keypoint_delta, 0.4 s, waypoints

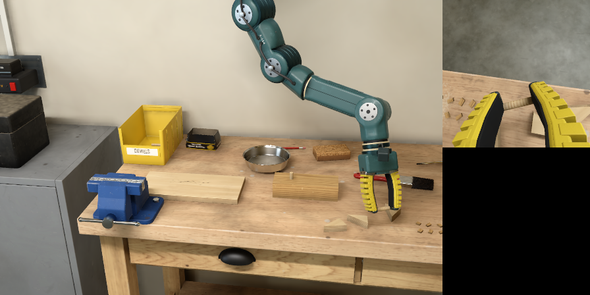R 362 652 1086, 8 91 -42, -98 0 -18, 38. Base. Camera 731, -2 40 92, 100 4 0

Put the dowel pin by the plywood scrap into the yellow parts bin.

R408465553452501478463501526 B500500500
